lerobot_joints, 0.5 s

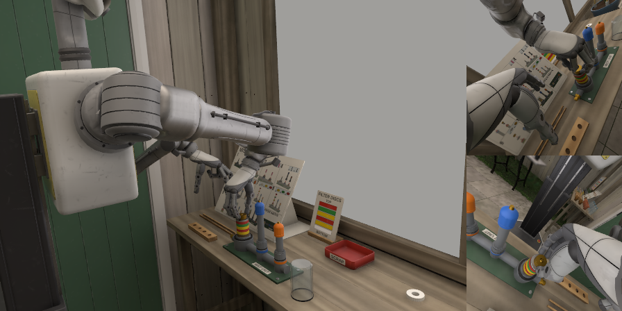R joints 77 4 -77 64 110 -95 -110, 518 117 131, 1 -1 -100, -100 -6 -1, 26, tips 15 29 134, 26 72 135, 7 72 135, -11 47 60. L joints 5 37 -11 136 39 -83 10, 502 271 183, 4 -3 -100, -86 50 -5, 104, tips 9 10 133, 26 -112 135, 6 -113 135, -11 -43 71. Torso joints 797. Base. Camera -111 -901 585, 50 84 -21, 85 -53 -7
{"right_j1.pos": 76.6, "right_j2.pos": 4.3, "right_j3.pos": -76.5, "right_j4.pos": 64.0, "right_j5.pos": 109.5, "right_j6.pos": -95.2, "right_j7.pos": -110.4, "right_grip.pos": 25, "right_thumb_x.pos": 15.1, "right_thumb_y.pos": 29.3, "right_thumb_z.pos": 134.1, "right_index_x.pos": 25.9, "right_index_y.pos": 71.7, "right_index_z.pos": 135.2, "right_middle_x.pos": 6.7, "right_middle_y.pos": 72.2, "right_middle_z.pos": 135.0, "right_ring_x.pos": -10.8, "right_ring_y.pos": 46.8, "right_ring_z.pos": 60.4, "left_j1.pos": 4.8, "left_j2.pos": 37.4, "left_j3.pos": -11.1, "left_j4.pos": 135.9, "left_j5.pos": 39.0, "left_j6.pos": -83.3, "left_j7.pos": 9.8, "left_grip.pos": 100, "left_thumb_x.pos": 8.7, "left_thumb_y.pos": 10.1, "left_thumb_z.pos": 133.0, "left_index_x.pos": 25.8, "left_index_y.pos": -112.4, "left_index_z.pos": 134.9, "left_middle_x.pos": 6.5, "left_middle_y.pos": -112.6, "left_middle_z.pos": 135.3, "left_ring_x.pos": -10.6, "left_ring_y.pos": -43.1, "left_ring_z.pos": 71.1, "t1.pos": 796.6, "forward.pos": 0.0, "left.pos": 0.0, "turn_left.pos": 0.0}

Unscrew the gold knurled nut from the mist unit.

{"right_j1.pos": 67.8, "right_j2.pos": 23.3, "right_j3.pos": -76.0, "right_j4.pos": 93.6, "right_j5.pos": 94.8, "right_j6.pos": -55.9, "right_j7.pos": -44.0, "right_grip.pos": 31, "right_thumb_x.pos": 15.0, "right_thumb_y.pos": 26.9, "right_thumb_z.pos": 134.0, "right_index_x.pos": 25.9, "right_index_y.pos": 73.7, "right_index_z.pos": 135.2, "right_middle_x.pos": 6.7, "right_middle_y.pos": 74.8, "right_middle_z.pos": 135.0, "right_ring_x.pos": -10.8, "right_ring_y.pos": 45.2, "right_ring_z.pos": 65.9, "left_j1.pos": 4.7, "left_j2.pos": 37.5, "left_j3.pos": -11.0, "left_j4.pos": 135.9, "left_j5.pos": 39.2, "left_j6.pos": -83.2, "left_j7.pos": 9.8, "left_grip.pos": 100, "left_thumb_x.pos": 8.8, "left_thumb_y.pos": 10.0, "left_thumb_z.pos": 133.1, "left_index_x.pos": 25.9, "left_index_y.pos": -112.5, "left_index_z.pos": 134.8, "left_middle_x.pos": 6.5, "left_middle_y.pos": -112.6, "left_middle_z.pos": 135.3, "left_ring_x.pos": -10.5, "left_ring_y.pos": -42.9, "left_ring_z.pos": 71.3, "t1.pos": 796.4, "forward.pos": 0.0, "left.pos": 0.0, "turn_left.pos": 0.0}
